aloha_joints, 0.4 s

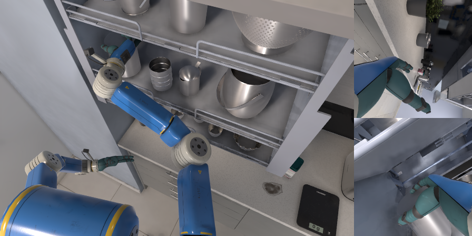R joints 96 7 -41 69 8 -77 135, 696 213 721, 68 70 -24, 73 -68 9, 88, tips 14 -2 125, 21 79 126, 2 123 121. L joints 50 50 -124 56 -124 -83 -14, 494 244 148, -2 -86 51, -62 41 66, 96, tips 15 13 123, 22 -106 124, 4 -107 125. Torso joints 863. Base. Camera 72 -205 1264, 54 19 -82, 27 -96 -4
[0.868, 0.866, -2.161, 0.981, -2.172, -1.451, -0.253, 1.00, 0.015, 0.013, 0.123, 0.022, -0.106, 0.124, 0.004, -0.107, 0.125, 1.672, 0.122, -0.720, 1.209, 0.131, -1.344, 2.351, 0.92, 0.014, -0.002, 0.125, 0.021, 0.079, 0.126, 0.002, 0.123, 0.121, 0.863, 0.000, 0.000, 0.000]

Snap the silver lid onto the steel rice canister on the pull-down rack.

[0.867, 0.864, -2.161, 0.976, -2.172, -1.452, -0.250, 1.00, 0.016, 0.013, 0.123, 0.021, -0.106, 0.124, 0.004, -0.107, 0.125, 1.673, 0.122, -0.720, 1.205, 0.132, -1.341, 2.349, 1.00, 0.012, -0.012, 0.123, 0.022, 0.105, 0.123, 0.004, 0.139, 0.113, 0.863, 0.000, 0.000, 0.000]
